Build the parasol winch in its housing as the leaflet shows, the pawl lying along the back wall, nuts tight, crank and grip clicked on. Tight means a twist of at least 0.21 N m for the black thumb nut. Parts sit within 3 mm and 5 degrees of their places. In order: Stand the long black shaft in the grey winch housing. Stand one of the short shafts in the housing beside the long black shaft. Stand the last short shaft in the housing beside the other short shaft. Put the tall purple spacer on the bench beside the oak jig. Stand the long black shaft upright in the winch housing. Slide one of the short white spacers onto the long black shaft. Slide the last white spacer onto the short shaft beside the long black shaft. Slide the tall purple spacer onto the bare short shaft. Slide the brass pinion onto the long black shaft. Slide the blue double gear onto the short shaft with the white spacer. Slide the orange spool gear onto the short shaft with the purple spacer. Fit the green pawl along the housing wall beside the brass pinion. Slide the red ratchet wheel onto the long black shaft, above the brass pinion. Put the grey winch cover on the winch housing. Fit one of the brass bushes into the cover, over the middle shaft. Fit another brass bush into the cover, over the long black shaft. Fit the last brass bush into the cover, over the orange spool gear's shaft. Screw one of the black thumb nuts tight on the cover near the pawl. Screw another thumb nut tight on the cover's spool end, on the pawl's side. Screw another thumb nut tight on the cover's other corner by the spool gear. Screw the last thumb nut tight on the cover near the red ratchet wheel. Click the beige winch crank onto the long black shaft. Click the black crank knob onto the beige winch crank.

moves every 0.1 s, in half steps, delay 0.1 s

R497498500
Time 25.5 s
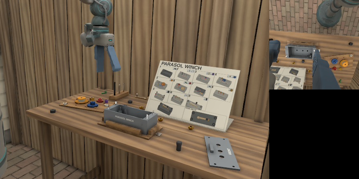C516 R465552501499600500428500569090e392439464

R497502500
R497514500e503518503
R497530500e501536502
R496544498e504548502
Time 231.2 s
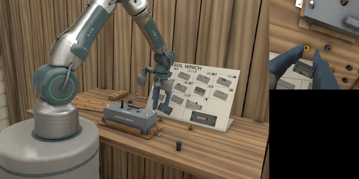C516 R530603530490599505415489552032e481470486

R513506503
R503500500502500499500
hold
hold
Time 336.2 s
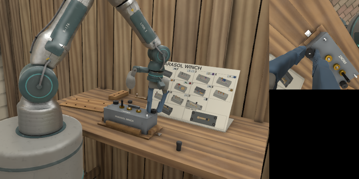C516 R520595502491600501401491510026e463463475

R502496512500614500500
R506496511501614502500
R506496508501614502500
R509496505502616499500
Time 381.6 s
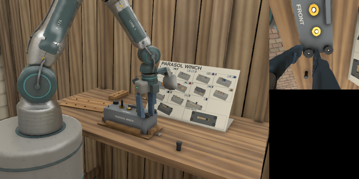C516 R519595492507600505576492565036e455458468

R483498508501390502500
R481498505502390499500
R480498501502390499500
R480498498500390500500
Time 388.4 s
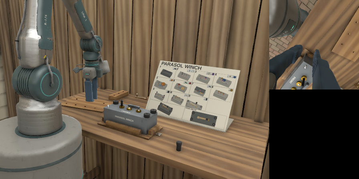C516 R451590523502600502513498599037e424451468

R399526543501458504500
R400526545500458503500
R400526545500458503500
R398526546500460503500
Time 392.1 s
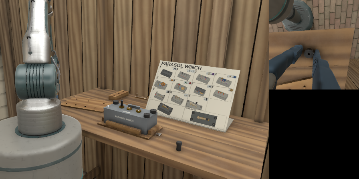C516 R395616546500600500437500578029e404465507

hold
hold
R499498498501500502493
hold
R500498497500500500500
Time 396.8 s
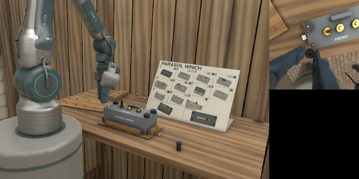C516 R468589510500600500546500411026e427451465

R523512507
R521514507
R511514504
R503514500
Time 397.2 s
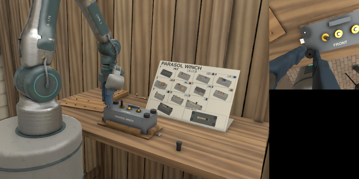C516 R473592512499600500546500411026e432452470

R499514498
R497512500502498499500
R497506500
R497504500
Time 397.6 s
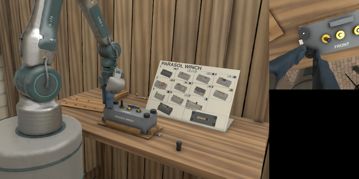C516 R473595512500600500546500411026e434453472

hold
hold
R494504499500526500505
R490504498500556500500
R487504497501586502500
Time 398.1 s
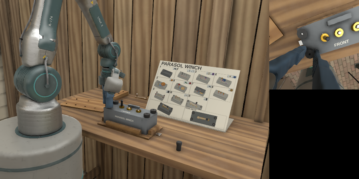C516 R473595512500600500534500406026e434453472

R484504500501606502500
R484504503501614502500
R485504504501614502500
R486504508501614502500
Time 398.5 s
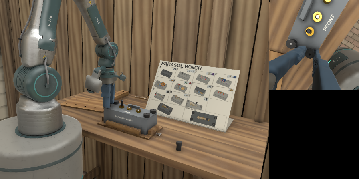C516 R470595512500600499458500409026e433453472

R488504510503616500500
R489504512503616500500
R493504513504614502500
R496504514504614502500
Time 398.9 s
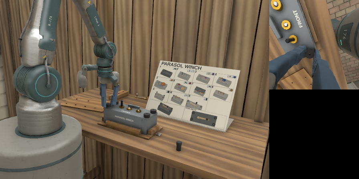C516 R469595514501600499404500473026e432453472

R498504514503616500500
R501504514503616500500
R504504512503616500500
R506504511503616500500
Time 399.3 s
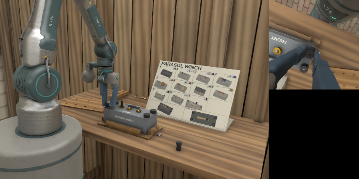C516 R469595517500600499417501555026e433453474

R509504508503614500500
R509504505503614500500
R511504504503616500500
R511504501502616499500
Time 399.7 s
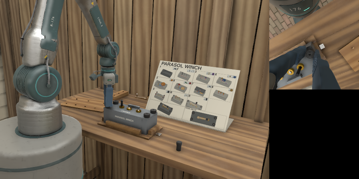C516 R471595518500600500487500599026e435454475

R510502497502616499500
R511502494502616499500
R509502492502616499500
R507502489500616500500
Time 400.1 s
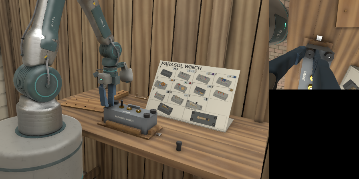C516 R474595517500600500567500574026e436454475

R504502489500616500500
R502502486500616500500
R499502486500614500500
R496502488500596500500
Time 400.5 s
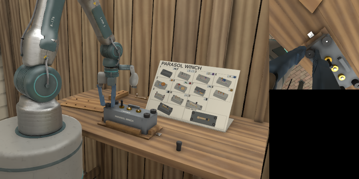C516 R475595515500600500600500498026e436454474

R495502491500570500500
R496502495500540500500
hold
hold
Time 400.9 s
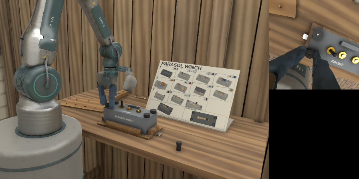C516 R475595514500600500590500455026e435454473

hold
R497502500500500500510
hold
hold
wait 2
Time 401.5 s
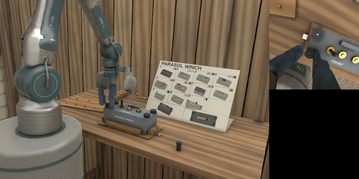C516 R475595514500600500590500455036e436454474

hold
R500500500500486500500
R504500502500462497500
R505498506499432496500
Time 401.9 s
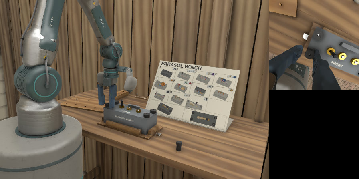C516 R475596514500600500593500463036e436454474

R503496510498404494500
R500496516501390494500
R495496517502386496500
R490496513503386495500
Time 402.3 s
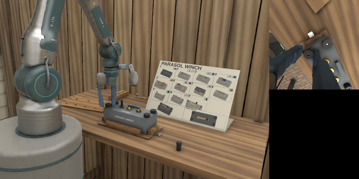C516 R476595517503600501594496533036e436454475

R489498512503386495500
R486498508505386496500
R484498505504386499500
R481496502504386499500
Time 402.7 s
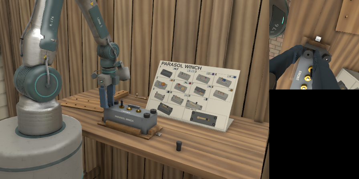C516 R473595519503600507536493593036e434453474

R482496499503384500500
R483498495500384500500
R484498493500386500500
R484498490500386500500
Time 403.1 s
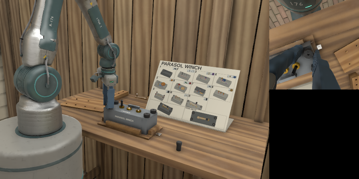C516 R469595519496600507453492588036e434453473

R487498484500384500500
R491498482500384500500
R493498482500386500500
R498500481499386498500
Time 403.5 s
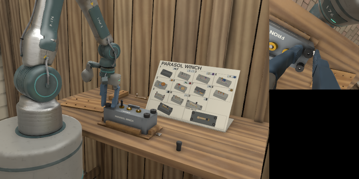C516 R467595516492600502403491520036e435453474

R501500482499386498500
R505498483497386500500
R507498484497386500500
R512498486499386498500
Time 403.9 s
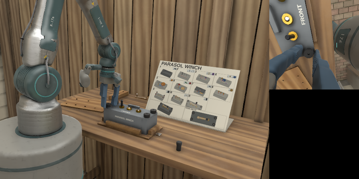C516 R468595513493600495421491439036e435454474

R514498489500386500500
R515498493500386500500
R516498497499386498500
R513498500500396497500
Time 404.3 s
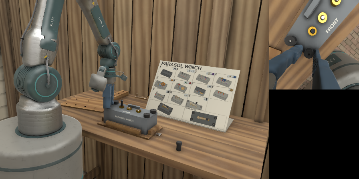C516 R471595511499600492495492400036e435454475

R508498504500418497500
R504498505499448498486
R503498503500476500500
R501498502
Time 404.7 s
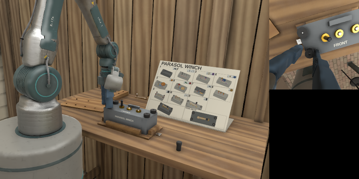C516 R473595512504600492546491412036e434454475

hold
hold
hold
R497498500500516500495
R494498499500540500500
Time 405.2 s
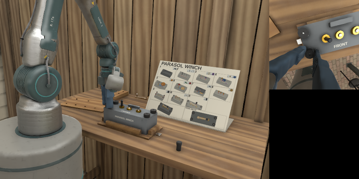C516 R473595512504600492547491412026e434454475

R490498498500566500500
R487498500500592500500
R486498501501606502500
R485498504501610502500
